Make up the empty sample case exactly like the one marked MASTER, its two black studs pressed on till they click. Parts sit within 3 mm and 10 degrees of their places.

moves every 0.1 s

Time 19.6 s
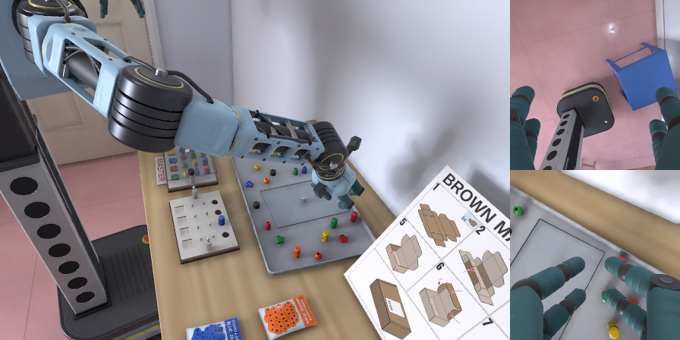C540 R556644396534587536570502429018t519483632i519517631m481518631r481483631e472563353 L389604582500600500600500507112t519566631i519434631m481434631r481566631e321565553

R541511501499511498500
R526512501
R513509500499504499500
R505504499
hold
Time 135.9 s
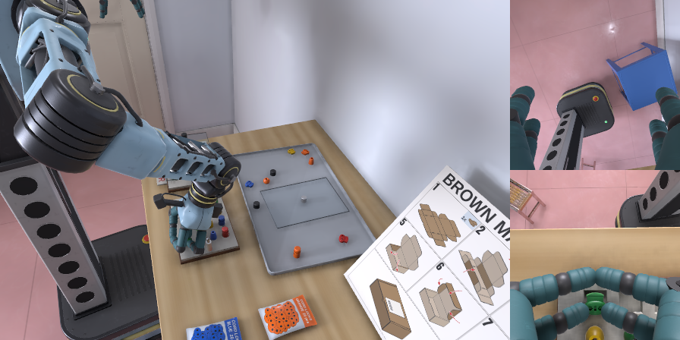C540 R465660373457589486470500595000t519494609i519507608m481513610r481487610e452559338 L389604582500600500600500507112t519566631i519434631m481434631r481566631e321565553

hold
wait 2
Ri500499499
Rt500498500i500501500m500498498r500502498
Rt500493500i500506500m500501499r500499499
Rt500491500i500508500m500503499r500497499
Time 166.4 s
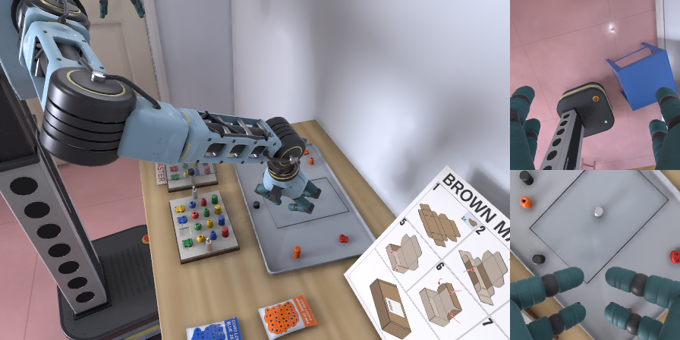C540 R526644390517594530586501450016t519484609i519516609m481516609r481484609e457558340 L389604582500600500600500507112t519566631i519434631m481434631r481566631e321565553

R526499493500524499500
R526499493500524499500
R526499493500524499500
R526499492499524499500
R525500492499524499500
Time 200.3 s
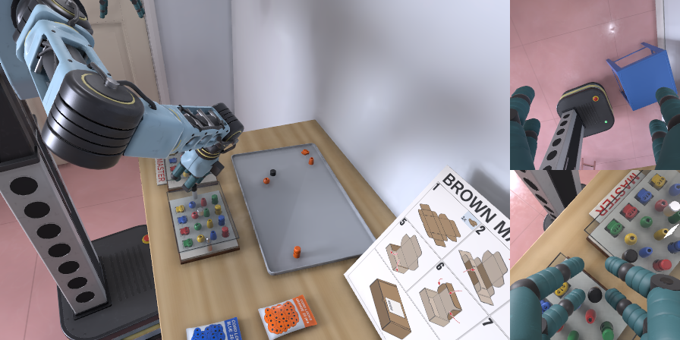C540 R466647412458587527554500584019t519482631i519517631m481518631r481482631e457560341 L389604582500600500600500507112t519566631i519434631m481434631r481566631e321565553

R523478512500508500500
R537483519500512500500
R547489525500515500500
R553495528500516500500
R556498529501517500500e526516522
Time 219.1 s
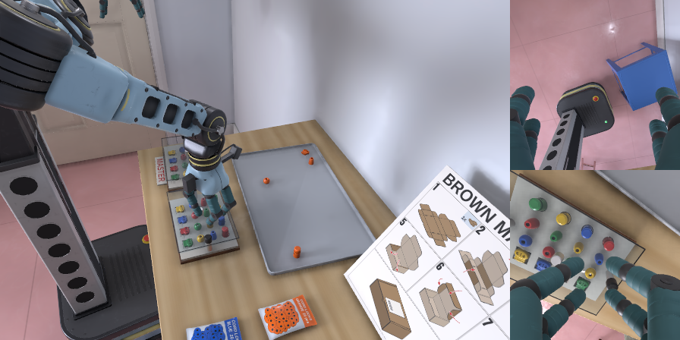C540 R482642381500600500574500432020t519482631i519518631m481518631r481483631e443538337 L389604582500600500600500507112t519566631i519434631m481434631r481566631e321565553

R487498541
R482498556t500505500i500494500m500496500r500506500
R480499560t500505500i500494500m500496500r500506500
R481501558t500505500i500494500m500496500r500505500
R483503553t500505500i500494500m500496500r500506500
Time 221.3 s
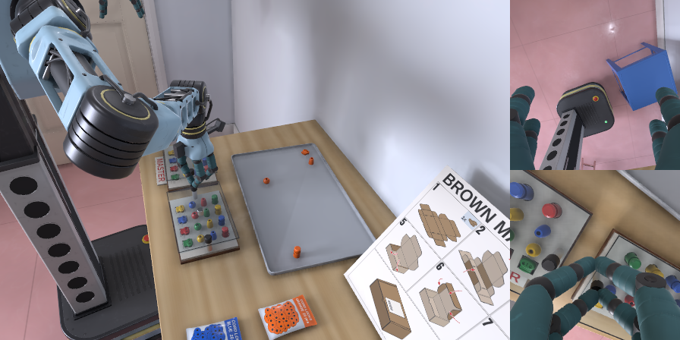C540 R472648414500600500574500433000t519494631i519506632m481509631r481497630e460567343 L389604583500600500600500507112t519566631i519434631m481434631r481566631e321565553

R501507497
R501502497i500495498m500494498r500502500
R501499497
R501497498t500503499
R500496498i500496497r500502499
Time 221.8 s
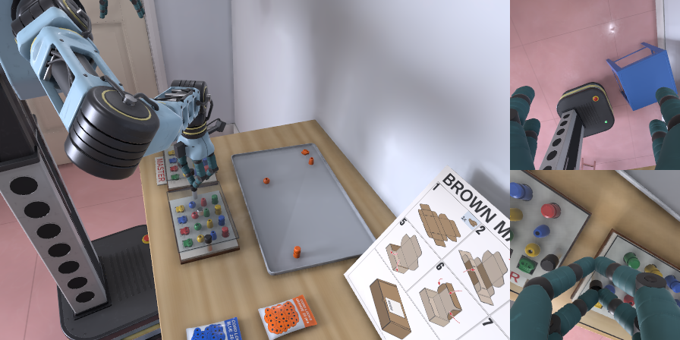C540 R472648414500600500574500432000t519494631i519506631m481509631r481496630e460567343 L389604582500600500600500507112t519566631i519434631m481434631r481566631e321565553

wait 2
Rm500495498
Rt500502499
Rm500496498
Rr500502499
Rt500498499i500501499m500500498r500498499
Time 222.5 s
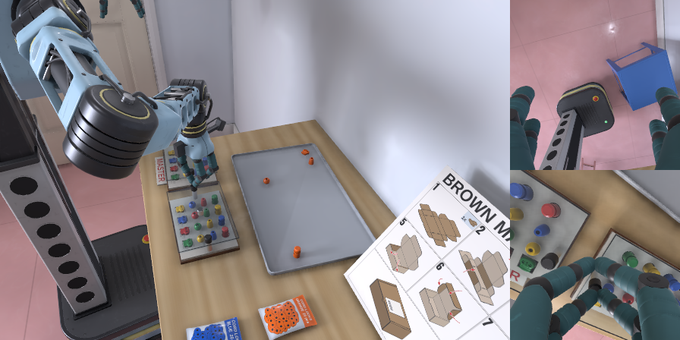C540 R472647414500600500574500432000t519494631i519507631m481509631r481496630e460566343 L389604582500600500600500507112t519566631i519434631m481434631r481566631e321565553

Rt500490500i500509500m500507499r500489500
Rt500485500i500514501m500511500r500485501
Rt500488501i500513501r500486501
Ri500508501r500492501
Rt500499500i500503500
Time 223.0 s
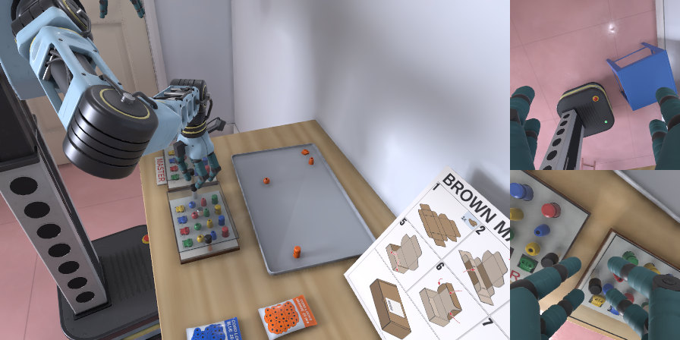C540 R472647414500600500574500432025t519479631i519520631m481519631r481481631e460566343 L389604582500600500600500507112t519566631i519434631m481434631r481566631e321565553

R500504499
R500508499t500501500i500499500r500501500
R499509500t500501500
R500508500m500499500
hold
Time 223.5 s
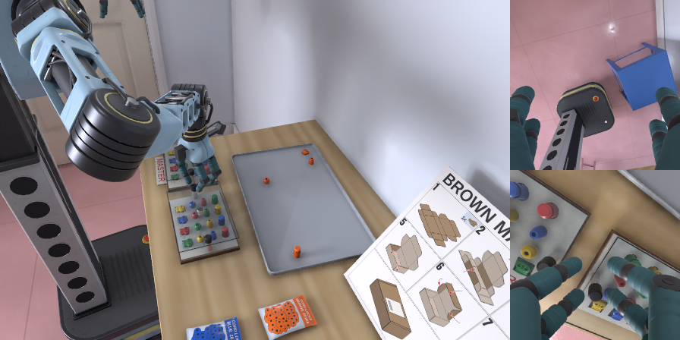C540 R472650414500600500574500432023t519480631i519520631m481520631r481481631e460568344 L389604582500600500600500507112t519566631i519434631m481434631r481566631e321565553

Rt500501500i500499500
R499500499
R499500499
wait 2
Rt500505500i500495500m500495500r500505500
hold
Rt500505500i500495500m500495500r500505500
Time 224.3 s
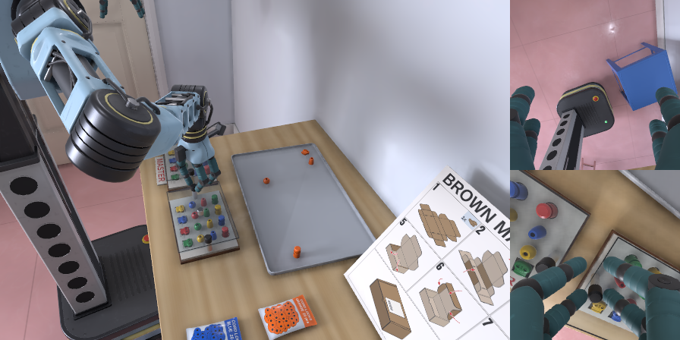C540 R472650414500600500574500432015t519485631i519516631m481516631r481484631e460568344 L389604582500600500600500507112t519566631i519434631m481434631r481566631e321565553

Rt500505500i500494500m500495500r500505500
Rt500505500i500495500m500500499r500499500
Rt500505500i500495500m500501500r500499500
Rt500505500i500494500
Rt500505500i500494500
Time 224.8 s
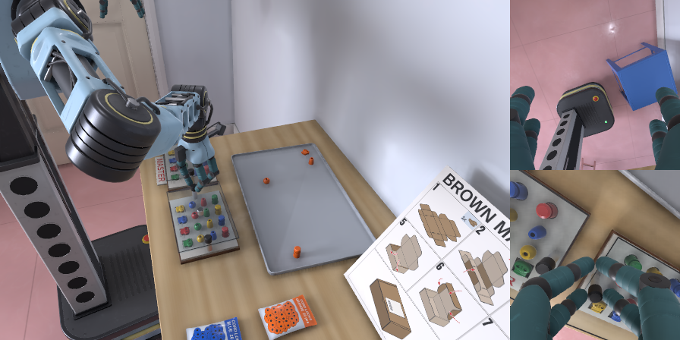C540 R472650414500600500574500432000t519493631i519508631m481516631r481484631e460568344 L389604582500600500600500507112t519566631i519434631m481434631r481566631e321565553

Rt500502499i500497499m500496499r500505499
Rt500502499i500497498m500494498r500506498
R500499499i500496498m500494499r500506499
R500497499m500495499
R499496499
Rr500506498
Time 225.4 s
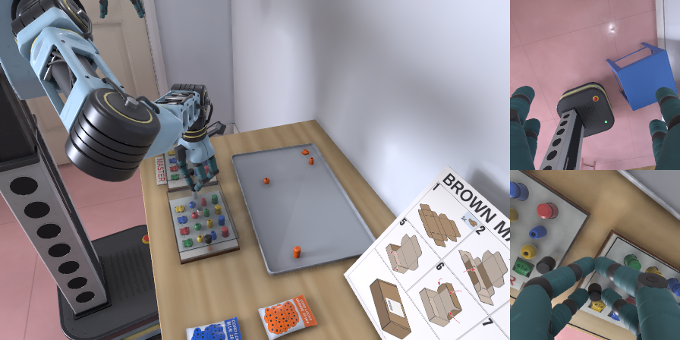C540 R472650414500600500574500432000t519493631i519507631m481514631r481486632e460567343 L389604582500600500600500507112t519566631i519434631m481434631r481566631e321565553

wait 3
Ri500497499
Rt500499500i500501499m500498499r500502499
Rt500492500i500507500m500502499r500497499
Rt500488500i500512500m500505500r500495500
Rm500505500r500494500
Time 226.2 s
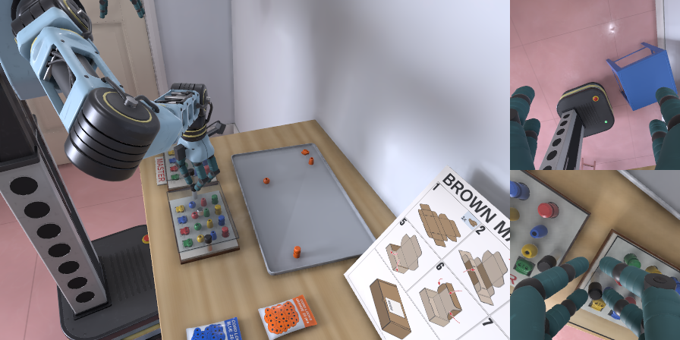C540 R472649414500600500574500432014t519484631i519514631m481516631r481484631e460567343 L389604582500600500600500507112t519566631i519434631m481434631r481566631e321565553

Rr500496500
hold
hold
R500498500
R500493500
R501484499
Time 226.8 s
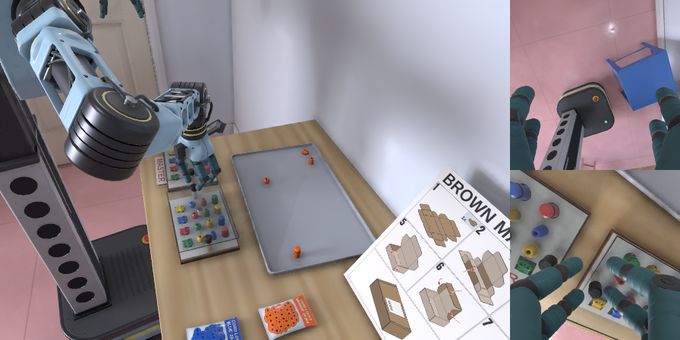C540 R472648414500600500574500432022t519481631i519519631m481519631r481481631e460567343 L389604582500600500600500507112t519566631i519434631m481434631r481566631e321565553

R504468499
R511455499
R528456498
R545466497
R558477497
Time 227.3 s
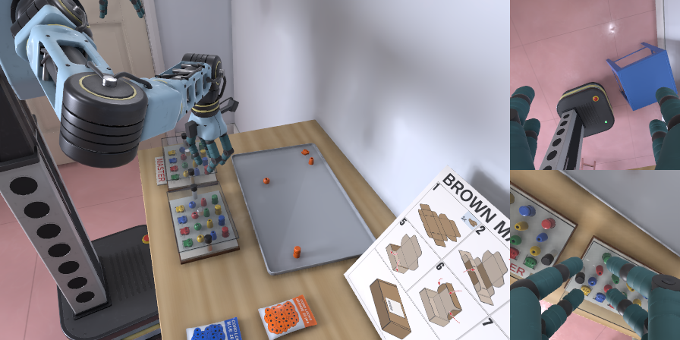C540 R482633413500600500574500432022t519481631i519519631m481519631r481481631e459561342 L389604582500600500600500507112t519566631i519434631m481434631r481566631e321565553

R565484497
R567488497
R566490497e520517519
R562491497
R557491497
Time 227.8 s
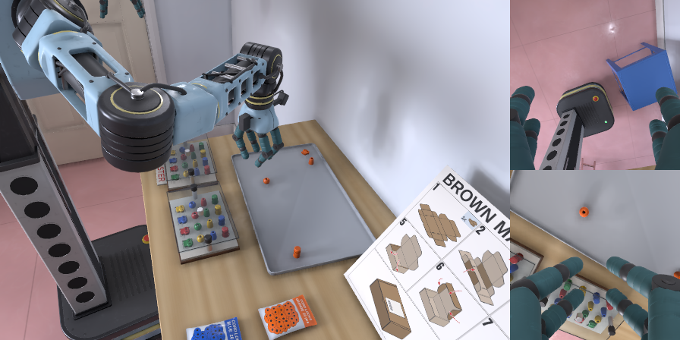C540 R510628412499600500574501432022t519481631i519519631m481519631r481481631e466567348 L389604582500600500600500507112t519566631i519434631m481434631r481566631e321565553

R548493497
R538494497
R524496498
hold
hold
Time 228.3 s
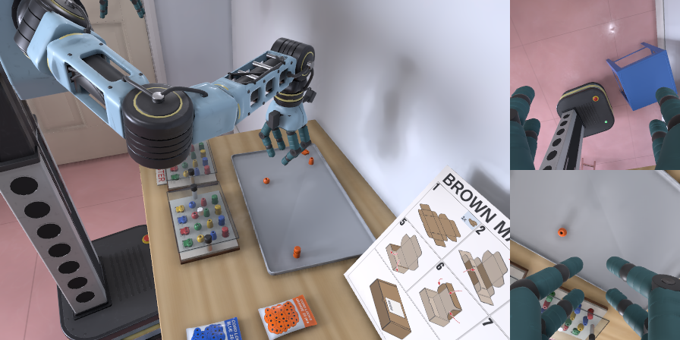C540 R522626412500600500574501432022t519481631i519519631m481519631r481481631e471571354 L389604582500600500600500507112t519566631i519434631m481434631r481566631e321565553

hold
hold
hold
hold
hold
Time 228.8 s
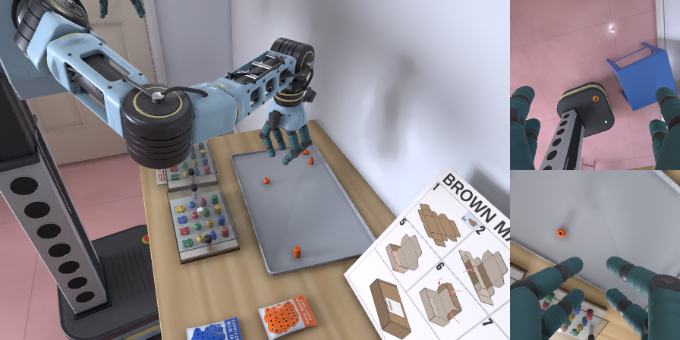C540 R523626412500600500574500432022t519481631i519519631m481519631r481481631e471571354 L389604582500600500600500507112t519566631i519434631m481434631r481566631e321565553

hold
hold
hold
hold
hold
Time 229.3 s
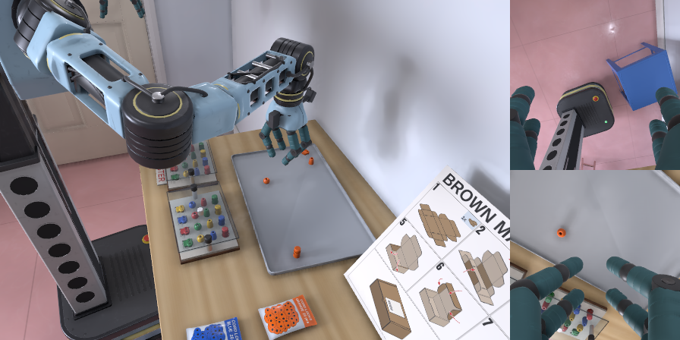C540 R522626412500600500574500432022t519481631i519519631m481519631r481481631e471571354 L389604582500600500600500507112t519566631i519434631m481434631r481566631e321565553

done
